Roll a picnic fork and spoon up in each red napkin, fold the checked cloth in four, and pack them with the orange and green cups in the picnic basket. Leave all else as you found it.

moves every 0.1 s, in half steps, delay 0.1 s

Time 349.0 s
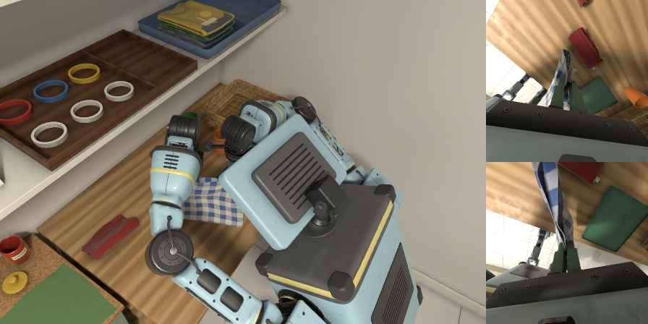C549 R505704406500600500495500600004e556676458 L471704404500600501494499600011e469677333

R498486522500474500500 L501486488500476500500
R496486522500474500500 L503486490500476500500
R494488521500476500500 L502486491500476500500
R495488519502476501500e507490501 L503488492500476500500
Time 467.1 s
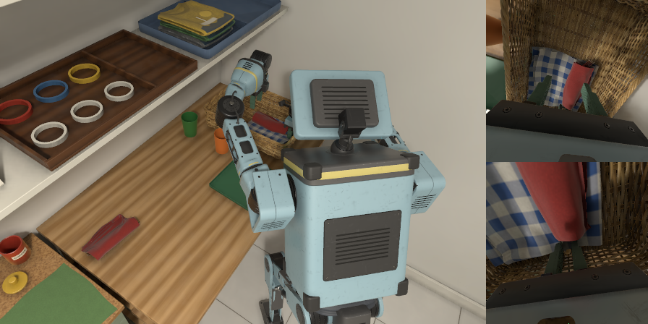C549 R574768531500600500555500584017e647716507 L529735546500600500548500588058e500693476

R500506500
hold
R500506500498498499497
R500506500498498499508
R500508500500500500497
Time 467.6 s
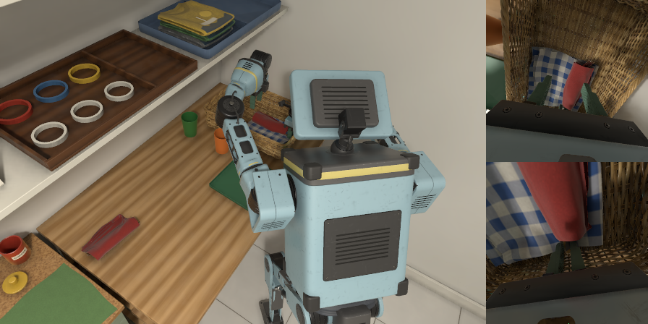C549 R573768531500600501555500584013e647716507 L529735546500600500548500588058e500693476

hold
R500506500
R502506501
hold
hold
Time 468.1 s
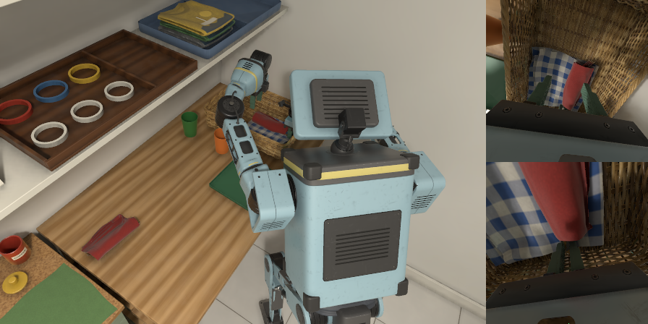C549 R573768530500600501554500584011e647716507 L529735545500600500548500588058e500693476

R502508501
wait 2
R502502501
R502504501498500499500
R502504501498500499497
R502502501498500499508
hold
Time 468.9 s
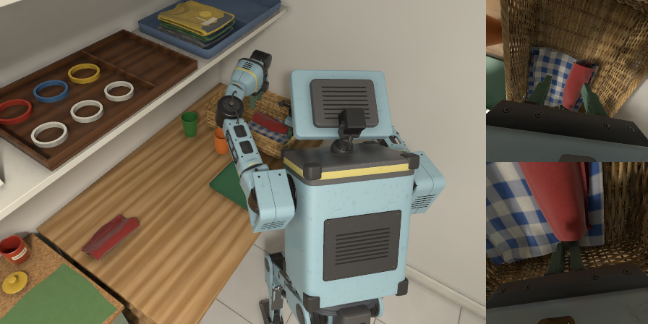C549 R573767530500600500554500584011e647716507 L529735546500600500548500588058e500693476

R500502500498500499497
hold
R500504500501500498507
hold
